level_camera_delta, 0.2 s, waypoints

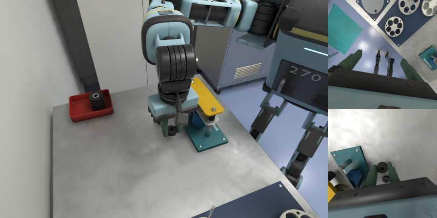R 24 438 359, 0 100 0, -93 0 -38, 28. L 366 275 159, 0 100 0, -78 0 63, 110. Base. Camera 491, 0 71 71, 100 -1 0

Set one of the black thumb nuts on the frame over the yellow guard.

R509448501500474500472 L500500500 B500500500
